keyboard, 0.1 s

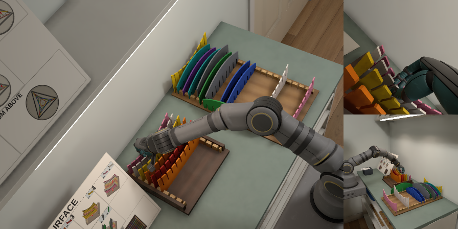R -275 1374 759, 1 100 4, -81 -2 59, 7, tips 12 28 104, 18 46 105, 4 48 105. Base. Camera 1453, -11 83 55, 99 14 0

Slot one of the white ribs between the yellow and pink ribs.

> z6 thumb -1 1 0 index 0 4 0 middle 0 2 0
